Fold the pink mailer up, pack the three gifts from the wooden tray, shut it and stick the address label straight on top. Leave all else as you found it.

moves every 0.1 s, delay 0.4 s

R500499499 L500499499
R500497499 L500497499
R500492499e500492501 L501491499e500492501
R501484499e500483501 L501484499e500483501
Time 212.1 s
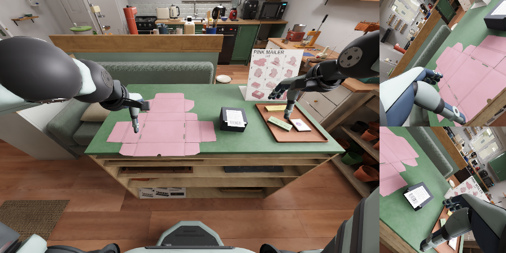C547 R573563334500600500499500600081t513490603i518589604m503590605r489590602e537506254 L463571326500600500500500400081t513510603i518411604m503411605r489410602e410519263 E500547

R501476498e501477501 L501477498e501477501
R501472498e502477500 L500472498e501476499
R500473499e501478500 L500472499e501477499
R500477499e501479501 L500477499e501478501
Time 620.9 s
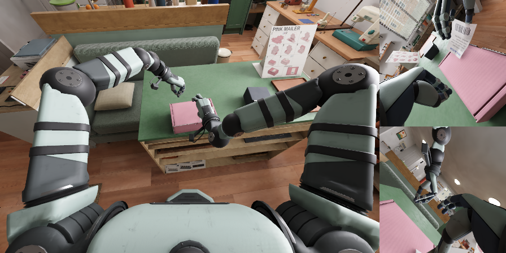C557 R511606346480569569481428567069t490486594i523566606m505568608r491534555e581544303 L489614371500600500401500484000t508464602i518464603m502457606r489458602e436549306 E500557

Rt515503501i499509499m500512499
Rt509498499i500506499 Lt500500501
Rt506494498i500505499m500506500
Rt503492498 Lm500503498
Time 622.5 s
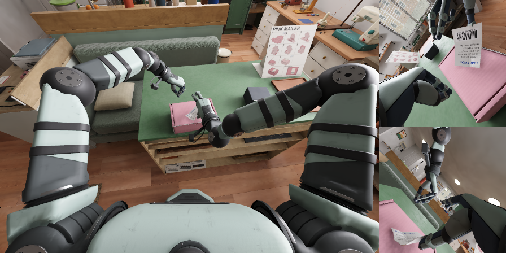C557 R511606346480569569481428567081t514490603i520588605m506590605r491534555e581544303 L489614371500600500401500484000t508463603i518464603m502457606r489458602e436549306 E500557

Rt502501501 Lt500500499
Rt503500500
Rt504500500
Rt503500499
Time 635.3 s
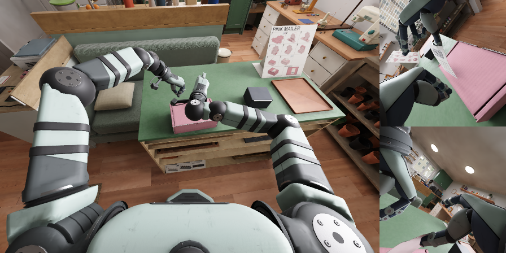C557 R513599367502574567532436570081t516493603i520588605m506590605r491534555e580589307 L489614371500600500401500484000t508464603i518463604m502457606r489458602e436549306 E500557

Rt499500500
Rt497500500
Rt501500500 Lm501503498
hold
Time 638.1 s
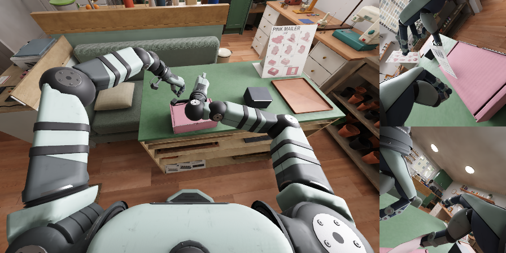C557 R513599367502574567532436570081t515493603i520588605m506590605r491534555e580589307 L489614371500600500401500484000t507464602i518463604m502457606r489458602e436549306 E500557

hold
Rt497500500
Rt501500500
hold
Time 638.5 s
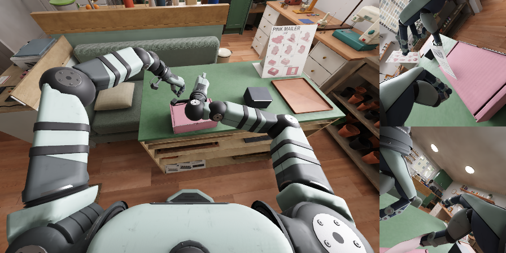C557 R513599367502574567532436570081t516494603i520588605m506590605r491534555e580589307 L489614371500600500401500484000t507464602i518463604m502457606r489458602e436549306 E500557

Rt501500500
Rt499500500
Rt497500500
Rt501500500
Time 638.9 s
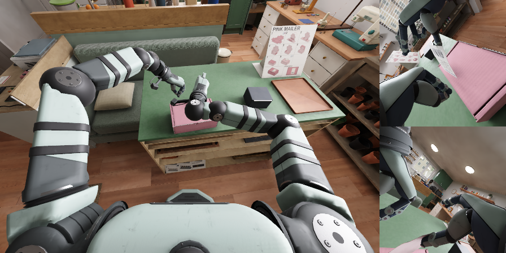C557 R513599367502574567532436570081t514494603i520588605m506590605r491534555e580589307 L489614371500600500401500484000t507464602i518463604m502457606r489458602e436549306 E500557

hold
hold
Rt499500500
Rt497500500
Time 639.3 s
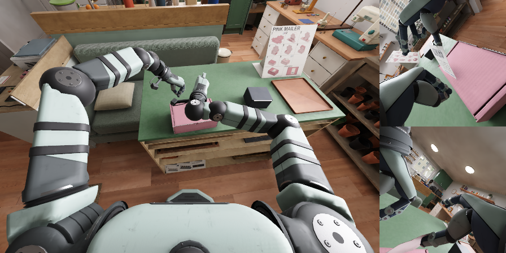C557 R513599367502574567532436570081t515494603i520588605m506590605r491534555e580589307 L489614371500600500401500484000t507464602i518463604m502457606r489458602e436549306 E500557

hold
Rt501500500
hold
Rt501500500
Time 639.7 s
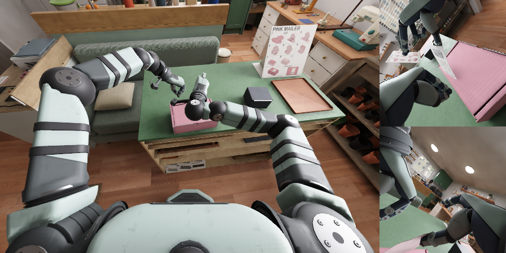C557 R513599367502574567532436570081t516494603i520588605m506590605r491534555e580589307 L489614371500600500401500484000t507464602i518463604m502457606r489458602e436549306 E500557

hold
Rt498500500
hold
Rt501500500
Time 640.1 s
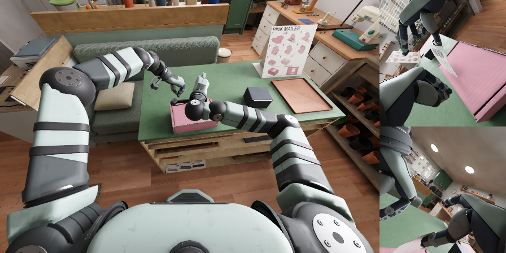C557 R513599367502574567532436570081t515494603i520588605m506590605r491534555e580589307 L489614371500600500401500484000t507464602i518463604m502457606r489458602e436549306 E500557

hold
Rt503500500
hold
Rt501500500
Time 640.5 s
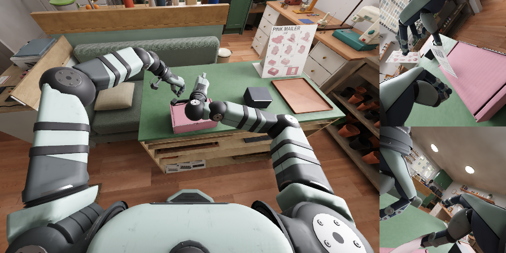C557 R513599367502574567532436570081t514493603i520588605m506590605r491534555e580589307 L489614371500600500401500484000t507464602i518463604m502457606r489458602e436549306 E500557

hold
Rt499500500
Rt498500500
Rt497500500
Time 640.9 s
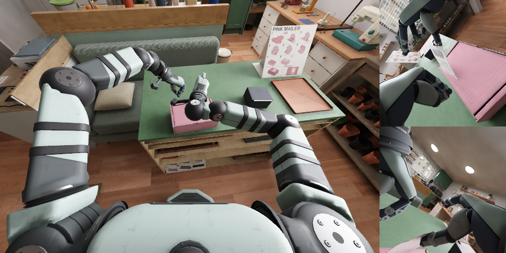C557 R513599367502574567532436570081t516494603i520588605m506590605r491534555e580589307 L489614371500600500401500484000t507464602i518463604m502457606r489458602e436549306 E500557

hold
Rt501500500
Rt502500500
Rt501500500
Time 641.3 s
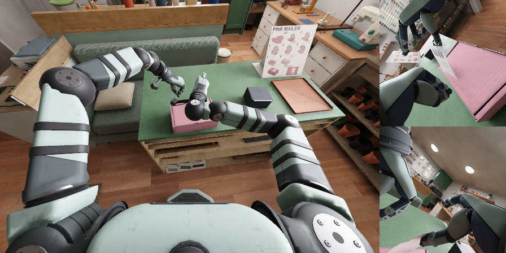C557 R513599367502574567532436570081t516493603i520588605m506590605r491534555e580589307 L489614371500600500401500484000t507464602i518463604m502457606r489458602e436549306 E500557

hold
Rt497500500
Rt498500500
Rt501500500
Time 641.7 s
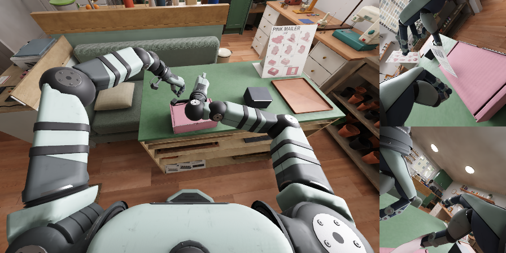C557 R513599367502574567532436570081t515493603i520588605m506590605r491534555e580589307 L489614371500600500401500484000t507464602i518463604m502457606r489458602e436549306 E500557

Rt502500500
Rt503500500
Rt501500500
Rt501500500
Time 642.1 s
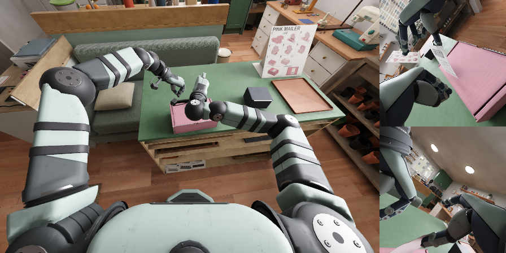C557 R513599367502574567532436570081t514493603i520588605m506590605r491534555e580589307 L489614371500600500401500484000t507464602i518463604m502457606r489458602e436549306 E500557

hold
hold
hold
Rt499500500
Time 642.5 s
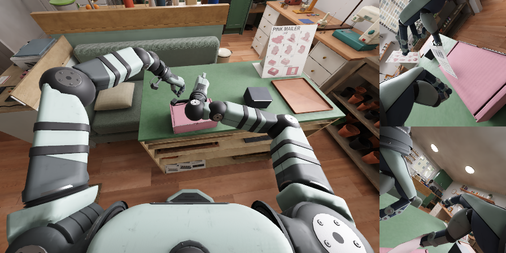C557 R513599367502574567532436570081t516493603i520588605m506590605r491534555e580589307 L489614371500600500401500484000t507464602i518463604m502457606r489458602e436549306 E500557

hold
Rt497501500
hold
Rt501500500
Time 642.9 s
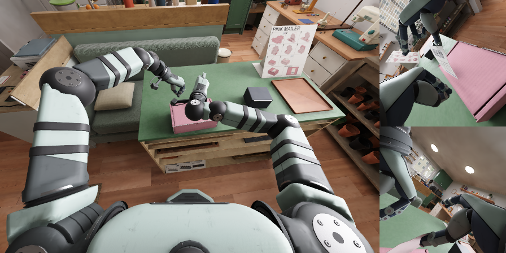C557 R513599367502574567532436570081t516493603i520588605m506590605r491534555e580589307 L489614371500600500401500484000t507464602i518463604m502457606r489458602e436549306 E500557

hold
hold
Rt500500499
Rt501500500
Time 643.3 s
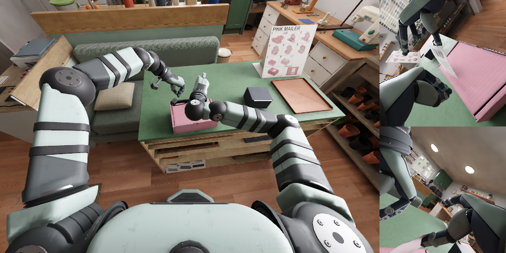C557 R513599367502574567532436570081t514494603i520588605m506590605r491534555e580589307 L489614371500600500401500484000t507464602i518463604m502457606r489458602e436549306 E500557

hold
Rt500501501
Rt499500500
Rt497501500
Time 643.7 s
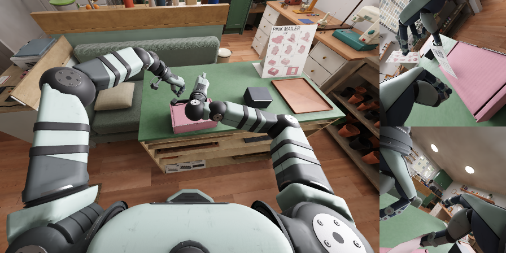C557 R513599367502574567532436570081t516494603i520588605m506590605r491534555e580589307 L489614371500600500401500484000t507464602i518463604m502457606r489458602e436549306 E500557

Rt501500500
Rt501500500
Rt499500500
hold
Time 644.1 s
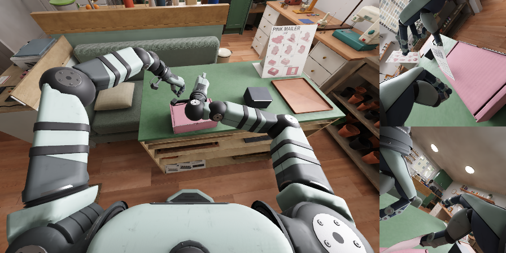C557 R513599367502574567532436570081t516494603i520588605m506590605r491534555e580589307 L489614371500600500401500484000t507464602i518463604m502457606r489458602e436549306 E500557

Rt501500500
hold
Rt501500500
Rt499500500
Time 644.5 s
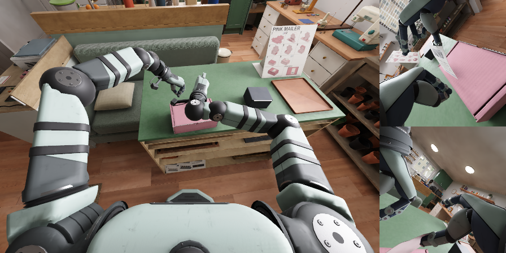C557 R513599367502574567532436570081t516494603i520588605m506590605r491534555e580589307 L489614371500600500401500484000t507464602i518463604m502457606r489458602e436549306 E500557

Rt497500500
Rt501499500
hold
Rt501500500
